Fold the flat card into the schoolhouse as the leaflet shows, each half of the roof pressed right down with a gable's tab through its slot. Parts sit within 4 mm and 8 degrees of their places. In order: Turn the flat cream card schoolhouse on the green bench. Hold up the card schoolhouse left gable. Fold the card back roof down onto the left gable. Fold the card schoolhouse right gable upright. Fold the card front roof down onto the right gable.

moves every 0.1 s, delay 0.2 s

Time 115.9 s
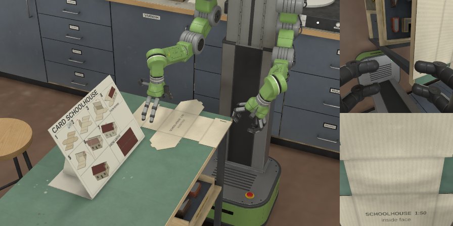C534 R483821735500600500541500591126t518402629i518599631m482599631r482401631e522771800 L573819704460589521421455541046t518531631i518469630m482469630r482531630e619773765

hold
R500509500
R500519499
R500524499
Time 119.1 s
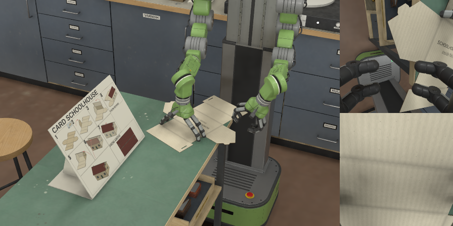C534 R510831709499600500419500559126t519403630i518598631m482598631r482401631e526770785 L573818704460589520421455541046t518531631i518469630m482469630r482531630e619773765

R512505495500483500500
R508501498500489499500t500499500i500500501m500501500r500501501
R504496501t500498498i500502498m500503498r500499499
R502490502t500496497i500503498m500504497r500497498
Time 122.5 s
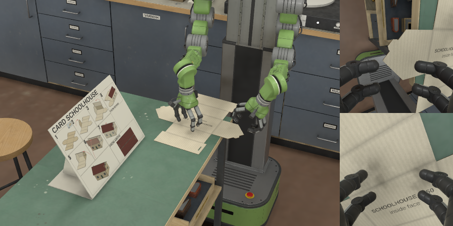C534 R516823717507600500443504582073t519451647i518540642m482540642r482462641e527770791 L573819704460589521421455541046t518531631i518469630m482469630r482531630e619773765

R500499513501518498500t500509490i500497496m500497496r500503497
R500499512501517498500t500511487i500498499m500498499r500503499
R501499511501517498500t500511492i500496498m500496498r500502499
R501499511501518498500t500511499i500485494m500485494r500513494e501500510 Le500501499
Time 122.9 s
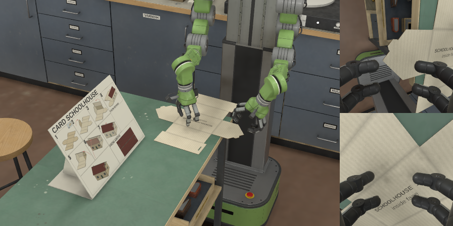C534 R516823722510599499467504594051t519463639i518530631m482530631r482469631e527771796 L573819704460589521421455541046t518531631i518469630m482469630r482531630e619773765

R500499511501518498500t500497502i500499500m500499500r500501500
R500499511501518498500t500498497i500503501m500503501
R500499511501518498500t500499496
R501499510501518498500i500504501m500504501
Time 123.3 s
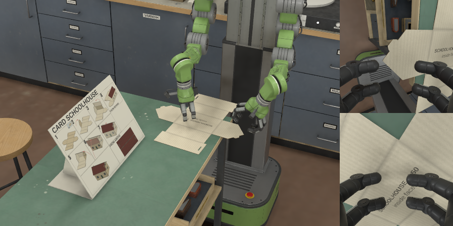C534 R516822726512599497492504600036t519470635i518522629m482523629r482476629e528772801 L573819704460589521421455541046t518531631i518469630m482469630r482531630e619773765

R501500509501518498500r500499500 L500500501
R500501508501518498500 L498506501
R500501508501518498500 L496512501
R500501507501517498500 L494517502500501500500
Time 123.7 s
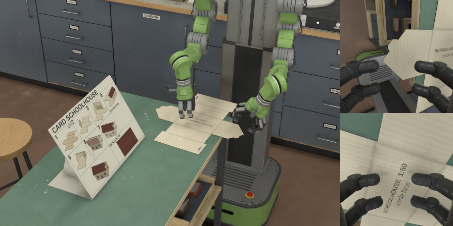C534 R516822730514599495518503598041t519471631i518528630m482528630r482472631e529774805 L573819704460589521421455541046t518531631i518469630m482469630r482531630e619773765

R501503507501515498500 L493518502
R500506505501512499500 L492517503
R500509504501509499500 L493515503
R500513502500505499500 L494511504
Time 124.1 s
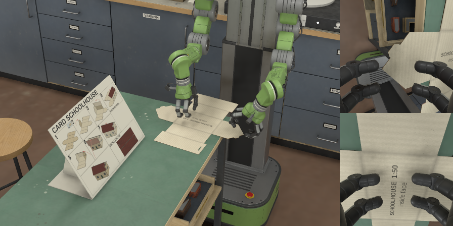C534 R516823732515599493541501591041t519471631i518528630m482528631r482472631e529776809 L570826704460589521421455542046t518531631i518469630m482469630r482531630e618776764

R500516501500502500500 L495509504
R500514501 L495508504
R501511501 L496507503
L497504503
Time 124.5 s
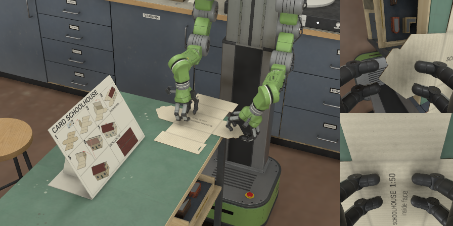C534 R516829733515599493546499589041t519471631i518528630m482528631r482472631e530778810 L568831706460589521421455542046t518531631i518469630m482469630r482531630e618778765

hold
R501505501i500500502
hold
Rt499500502
Ri500499503
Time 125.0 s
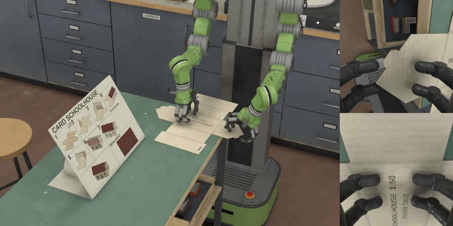C534 R516830732514599492547500588041t519472630i518529629m482528631r482472631e530779810 L567832706460589521421455542046t518531631i518469630m482469630r482531630e618778765

hold
Rt500499502 L500500499
Ri500499503
hold
Rt500498502
Ri500500504
L497499502
L492499505
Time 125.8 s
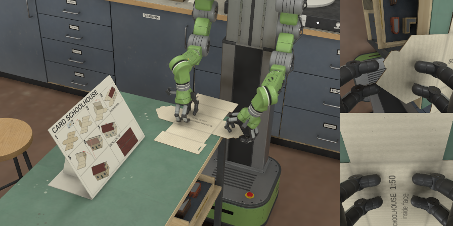C534 R516830732514599492547500588040t518472630i518529630m482528631r482472631e530779810 L567832706460589521421455541046t518531631i518469630m482469630r482531630e618778765

L487497507499500498500
L485494508496500495500
L487489507493500492500
L490483506489500489500
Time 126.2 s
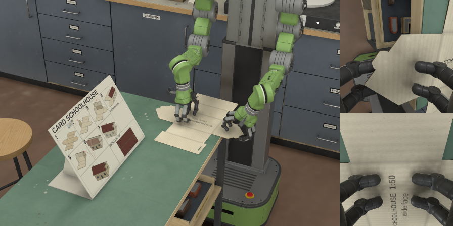C534 R516830733514599493547500588040t518472631i518528630m482528631r482472631e530779810 L563832708462590520420457542046t518531631i518469630m482469630r482531630e617779766

Rt501498502 L492479506486499488500t500496499i500505500m500505500r500495500
L492480507483499490500t500490499i500511500m500511500r500489500
L492482509482499495500t500490499i500499500m500512500r500488500
R500506501i500501504 L491484510481498500500t500489500i500497500m500512500r500488500
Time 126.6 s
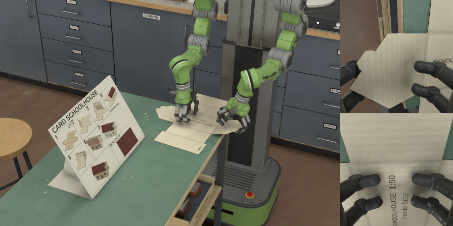C534 R516830733514599493547500588040t519472631i518528630m482528631r482472631e530779810 L559825710476597504415477547043t518529631i518470630m482471630r482529630e617777770

L491485511480498503500t500493500m500510500r500490500
Rt500497502 L490486512480499505500t500494500m500499500r500495500
L489488513481498505500t500495500i500499500r500496500
L487491513481498505500t500503498i500509497m500507496r500495497
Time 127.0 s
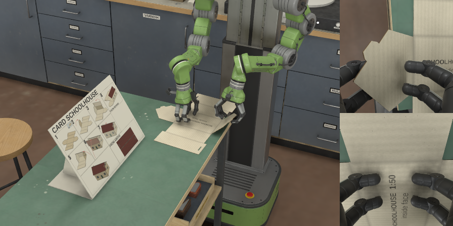C534 R516830733514599493547500589040t519472631i518528630m482528631r482472631e530779810 L556818714477594476413491549031t518517630i518469631m482484631r482515630e623778779

Rt499498501i500502503 L486493512481498505500t500497495i500520491m500520489r500485490
L486494512482498505500t500491491i500529485m500529481r500477483
Ri500503503 L489496510486498505500t500488491i500524486m500524483r500479484
L494498505t500487495i500517493m500524485r500478486
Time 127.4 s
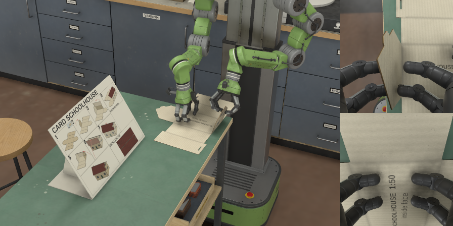C534 R516830733514599493547500588040t519472631i518528631m482528631r482472631e530779810 L551814718472584454412498548023t518516628i518477628m482487628r482509627e633780784

Lt500493499i500511497r500477486
Lt500496500i500507499m500519489r500481489
Lt500494496i500511494m500523483r500478484
Lt500493494i500512492m500524480r500477481
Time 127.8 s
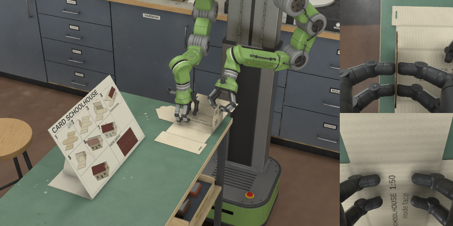C534 R516830732514599493547500588041t518472631i518528630m482528631r482472631e530779810 L549813720470577443412500547000t518507625i518492624m482492628r482507628e636781784

R500502501i500503504
R500495501
R500488501t501498501i500504503 L500502499t500493495
R500483500t501501500 L500504500
R500485498t500502499i500499498 L501505500
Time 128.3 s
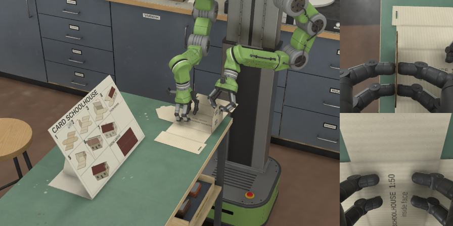C534 R516829733515599493547499588044t518470632i518530633m482528631r482472631e530779810 L548813720470577443412500547000t518507625i518492624m482493628r482507628e637781784

R500492495i500498497
R498497488501500501500
R496498480502500501500
R495497472503500502500
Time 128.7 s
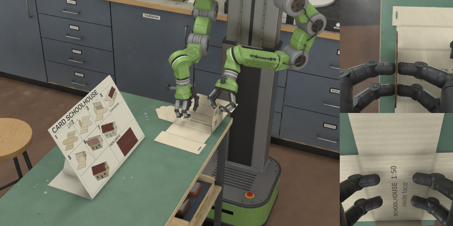C534 R516824731515599492546500589042t518471631i518529632m482528631r482472631e529777808 L548813720470576443412500547000t518507625i518492624m482493628r482507628e637781784

R493496466503500502500
R492497461503500503500
R492499456503500503500
R491500454503500503500
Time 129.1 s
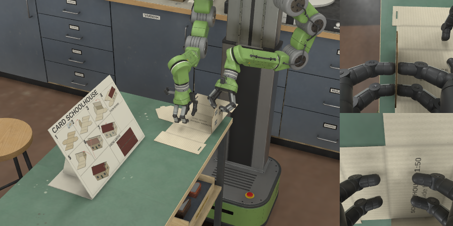C534 R514823719512599497546497588041t518472631i518529631m482528631r482472631e526775796 L548813720470576443412500547000t518507625i518492624m482493628r482507628e637781784

R490502453503500503500
R491505455503500503500 Lm500524481
R492506458503500503500
R493507463502500503500
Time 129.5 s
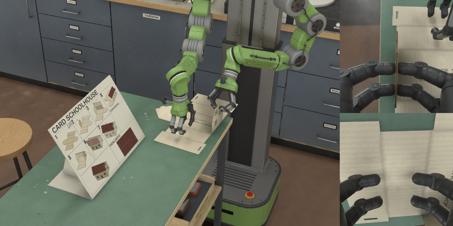C534 R510823700509600503546493588041t518472631i518529631m482528631r482472631e522768776 L548813719470576443412500547000t518507625i518492624m482493628r482507628e637781784

R494506468501500503500
R496505476500500502500 L500505501
R497503484500500502500
R498502492
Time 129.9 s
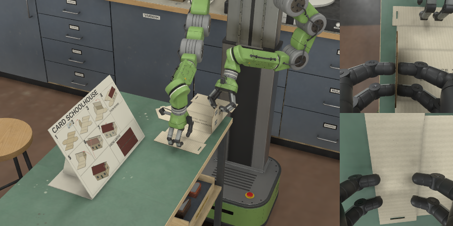C534 R507826686505600508547490588041t518472631i518529631m482528631r482472631e520759758 L548813719470577443412500547000t518507625i518492624m482493628r482507628e637781784

hold
hold
hold
hold
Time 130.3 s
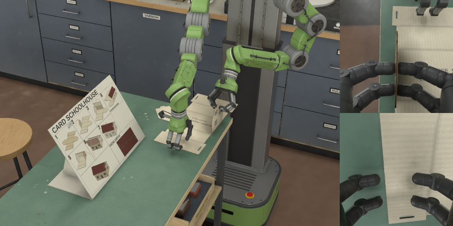C534 R507827682504600508547491588041t518472631i518529631m482528631r482472631e519755752 L548813720470576443412500547000t518507625i518492624m482493628r482507628e637781784

hold
R500501500
hold
hold
hold
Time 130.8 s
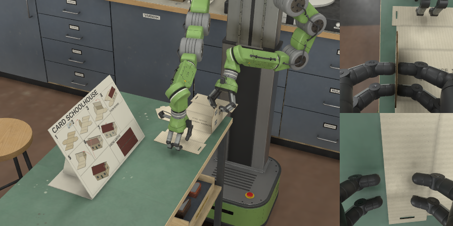C534 R507827682504600508547491588041t518472631i518529631m482528631r482472631e519756752 L548813720470576443412500547000t518507625i518492624m482493628r482507628e637781784

R500504501 L501506500
R500508502500499499500 L501508500
R500510502
R500508502 Lr500477482
R502504503
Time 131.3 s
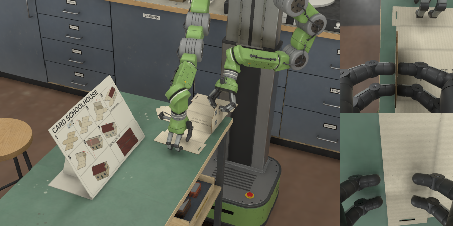C534 R507829683504600508546491588041t518472631i518529631m482528631r482472631e519756752 L548813719470576443412500547000t518507625i518492624m482493628r482507628e637781784

R503502505 Li500512492
R503502506500500500500
R503502506
R503502507
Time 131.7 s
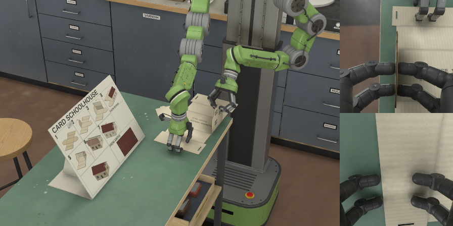C534 R507831683504600507546491588041t518472630i518529631m482528631r482472630e519758753 L548813719470576443412500547000t518507625i518492623m482493628r482507628e637781784

R503501507
R503498507
R503494506t500504499i500493498m500493498r500509497
R503489505498500501500t500512495i500483493m500484493r500519492 Li500512494m500524482
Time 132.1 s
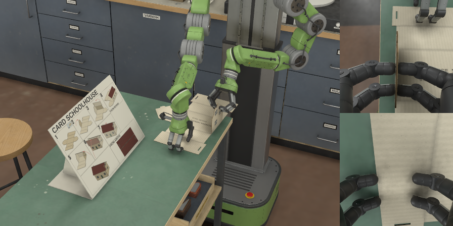C534 R508830685504600507546492589045t518468632i518529631m482528631r482469631e520759756 L548813719470576443412500547000t518507625i518492623m482492628r482507628e637781784

R504486506496500502500t500518492i500476488m500476488r500528486
R505485508494500503500m500482491
R507487509495500503500t500508497i500495498m500495498r500516494 L500508500
R504497503501499500500t500496502i500507504m500507504r500499502
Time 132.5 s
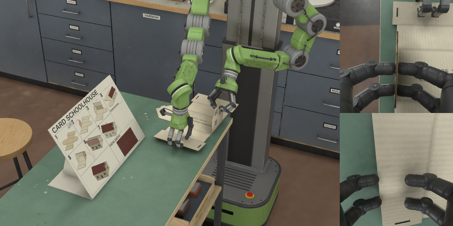C534 R507825685502600503546497589027t518472630i518515625m482515625r482472630e521761759 L548813720470577443412500547000t518507625i518492623m482492628r482507627e637781784

R499508494507499496500t500489506i500512507m500512506r500489506
R496515490510499495500t500489504i500511504m500511504r500489504
R495516492510500495500t500491503i500512504m500512504r500490504
R497515496508500496500t500496501i500513503m500512503r500495500
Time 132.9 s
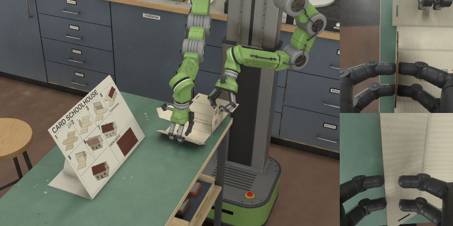C534 R508823685502600502546497589022t518475629i518513624m482513624r482477628e521760759 L549813720470576443412500547000t518507625i518492624m482492628r482507627e637781784

R498512499506500496500t500500501i500511503m500511503r500499500
R499507500i500507502m500507502
Rt500502499m500504502
Ri500502501
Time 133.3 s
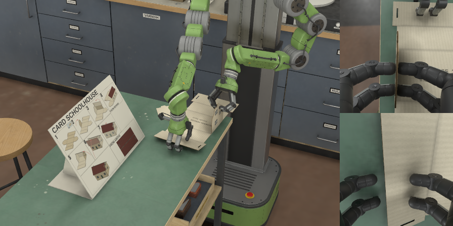C534 R507829683508599515546483587043t518468632i518527629m482526628r482468631e518751748 L549813720470576443412500547000t518507625i518492624m482492628r482507627e637781784

hold
hold
hold
hold
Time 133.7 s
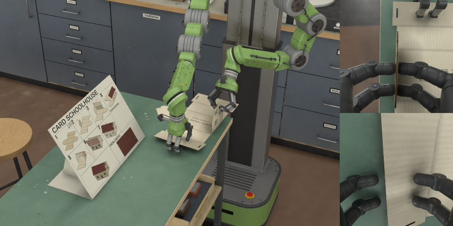C534 R507829683508598515545483587045t518469631i518530630m482530630r482469631e517750747 L549813720470576443412500547000t518507625i518492624m482492628r482507627e637781784

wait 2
R503500505500497500500
R507499510500494499500
R511497512
R512494511
R511488509499500500500
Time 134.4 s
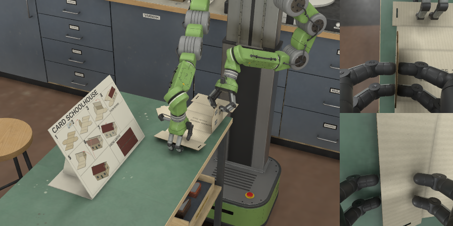C534 R508829685508598515542483589045t518470631i518530630m482530630r482469631e518753750 L548813720469576443412500547000t518507625i518492623m482492628r482507627e637781784

R509480508499500501500
R508473510497499502500
R508471514495500503500
R507472519493500504500
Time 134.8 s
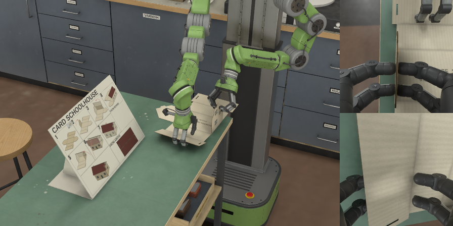C534 R513824689507599514541484590045t518470631i518530630m482530630r482469631e521757756 L548813720469576443412500547000t518507625i518492623m482492628r482507627e637781784

R506473523492500505500
R503476527491500505500r500502500
R502480530491500505500
R501483532492500505500 L501508499501499500500
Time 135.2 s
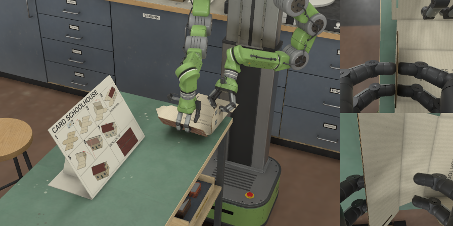C534 R516812696502600503541497591045t518469631i518530630m482530630r482468631e525761769 L548813720469576443412500547000t518507625i518492623m482492628r482507627e637781784

R501485533493500505500r500502499
R503489532494500504500
R504492531494500504500r500502499e507503540 L500508500500500500500e500502500
R506496528495500503500
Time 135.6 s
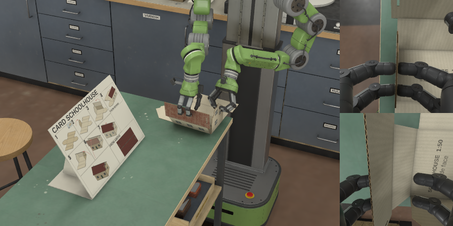C534 R516804708495599489541512590045t518469631i518530630m482530630r482468631e528766787 L549813720469576443412499547000t518507625i518492624m482493628r482507628e637781784

R507498524496500503500
R507500520497500502500
R507502516498500502500 Li500511493
R507503513
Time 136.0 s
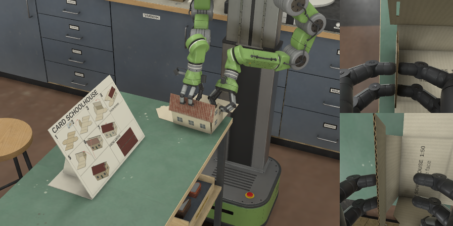C534 R518802720490598480540522589045t518469631i518530630m482530630r482469631e531768803 L549813720469576443412499547000t518507625i518492624m482492628r482507627e637781784

R506503512499500501500
R503502507r500502500
hold
hold
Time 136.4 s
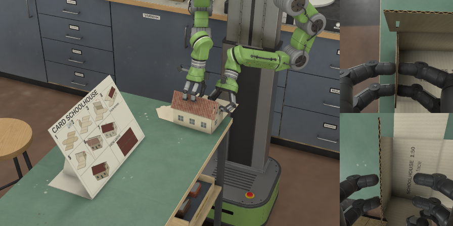C534 R521802726487597478540526588045t518469631i518530630m482530630r482469630e532770811 L549813720469576443412499547000t518507625i518492624m482492628r482507627e637781784

hold
hold
R500501502
R501502503
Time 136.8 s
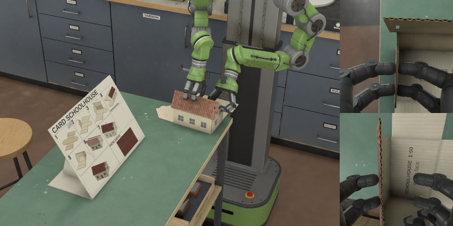C534 R521802727487597477540526588045t518469631i518530630m482530630r482469631e532770812 L549813720469576443412499547000t518507625i518492624m482492628r482507627e637781784

R502504504
R502504504
R502504504
R501504503
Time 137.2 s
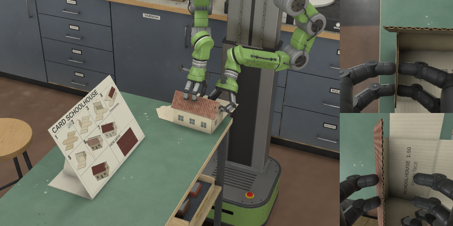C534 R522803728487597477540526588045t518469631i518530630m482530630r482469631e532771813 L549813720469576443412499547000t518507625i518492624m482492628r482507627e637781784

R501504503
R502504504
R502505504
R501505503
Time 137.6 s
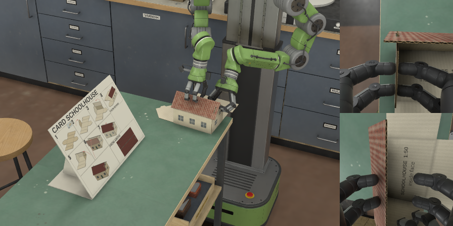C534 R523804729487597477540526588045t518469631i518530630m482530630r482469631e532771815 L549813720469576443412499547000t518507625i518492624m482492628r482507627e637781784

R501505503
R501505503r500504499
R501505502
Rt500500501i500499500m500499500r500504499
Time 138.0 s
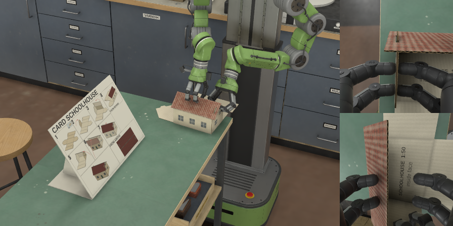C534 R523806731487596477540526588046t518469631i518530630m482530630r482467631e532772817 L549813720469576443412499547000t518507625i518492624m482492628r482507627e637781784

Rt500503500i500495499m500495499r500507499
R499500499i500494499m500494499 L500500500500500500500
hold
Rt500504499i500495499m500495499r500508498 L499501499
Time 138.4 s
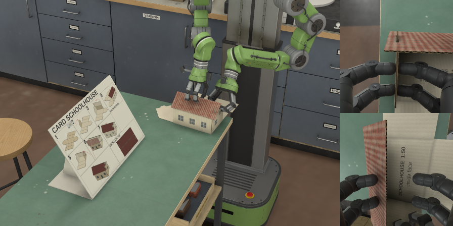C534 R524806731487596477540527588044t518468631i518528630m482528630r482467630e532772817 L549813720469576443412499547000t518507625i518492624m482493628r482507628e637781784

R501501501500500500500t500504499r500507498
hold
hold
R496496498501503498500t500501500r500503500 L500502499m500524481
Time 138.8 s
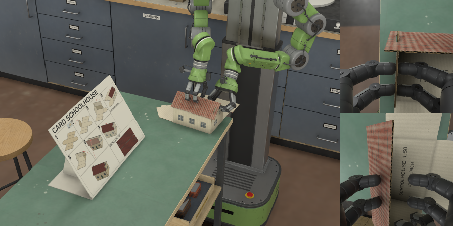C534 R523805730487596477540526588034t518473630i518523629m482523629r482471630e532772817 L548813720469576443412500548000t518507625i518492624m482492628r482507628e637781784

R491490496501508496500t500499500i500501500m500501500r500499500 L500504499
R487487497501513496500t500497500i500503500m500503500r500497500
R485488501501516495500t500493504i500511504m500511504r500490507
R482489504501518494500t500493504i500511505m500511505r500493506 L500504499
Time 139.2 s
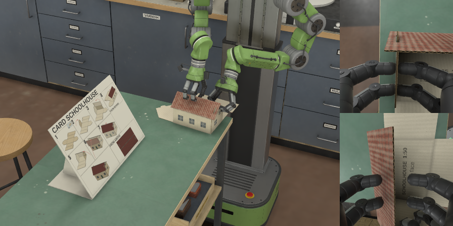C534 R522804730489597478545524586033t518474630i518522629m482522629r482473629e532771814 L548813719469576443412499548000t518507625i518492624m482493628r482507628e637781784

R480488507501519494500m500509504r500496503 L499504497
R478489508501519494500 L497504493
R477491509501519494500t500502497i500498497m500499497r500503496 L496504490500499500500
R477493509501518494500t500506497i500496497m500496497r500505496 L495504488
